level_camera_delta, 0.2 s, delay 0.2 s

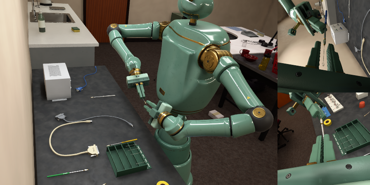R 82 555 966, 28 41 -87, -96 18 -23, 3. L 106 551 882, -50 8 86, -33 90 -28, 15. Camera 816, 6 49 87, 99 -11 0

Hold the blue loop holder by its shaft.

R500500500501500501497 L507493469510474499500
